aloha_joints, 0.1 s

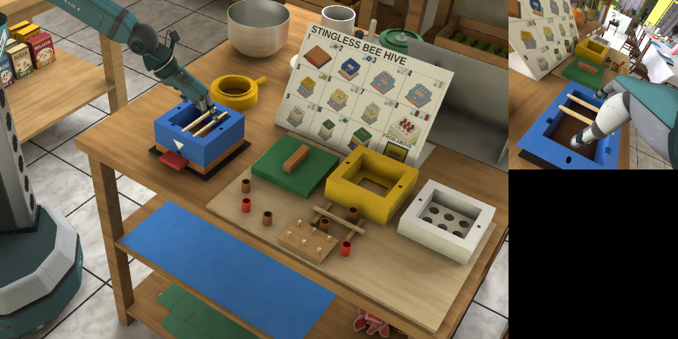R joints -70 58 61 23 34, 289 730 138, -28 20 -94, 72 69 -7, 61, tips 15 -6 124, 15 96 127, 7 43 74. Torso joints 708. Base. Camera 1574 647 1053, -74 13 -66, 15 99 4
[-1.226, 1.021, 1.061, 0.399, 0.592, 0.63, 0.015, -0.006, 0.124, 0.015, 0.096, 0.127, 0.007, 0.043, 0.074, 0.708, 0.000, 0.000, 0.000]

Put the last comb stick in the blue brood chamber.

[-1.229, 1.011, 1.072, 0.377, 0.482, 0.49, 0.015, 0.007, 0.124, 0.015, 0.090, 0.126, 0.006, 0.043, 0.074, 0.708, 0.000, 0.000, 0.000]
